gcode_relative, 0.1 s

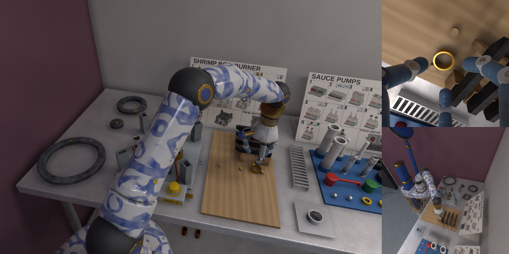R 498 -322 93, -1 0 -100, 100 1 -1, 49, tips 0 -33 146, 28 17 146, -28 16 146. Base. Camera -159 -168 701, 77 11 -62, 18 -98 6

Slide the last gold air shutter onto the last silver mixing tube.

G91 G1 X0.3 Y-3.6 Z-5.1 A0.0 B0.2 C-0.6 S48.9
